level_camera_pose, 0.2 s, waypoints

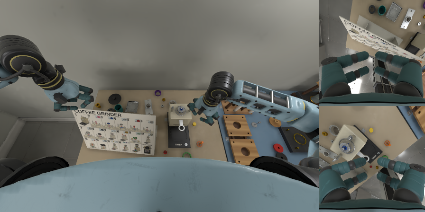R 190 511 222, 1 100 -1, 68 -1 -73, 19, tips 19 -18 109, 19 18 109, -19 18 109, -19 -18 109. L -298 397 215, 0 100 0, 94 0 34, 11, tips 19 14 109, 19 -13 109, -19 -13 109, -19 13 109. Base. Head 0 62. Camera 1524, 0 88 47, 100 0 0
R548628305501600499568499427019t500500500i500500500m500500500r500500500 L425599304500600500594500534011t500500500i500500500m500500500r500500500 B500500500 E500500

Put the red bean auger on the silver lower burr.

R534641300500600500550500413019 Lt500500499
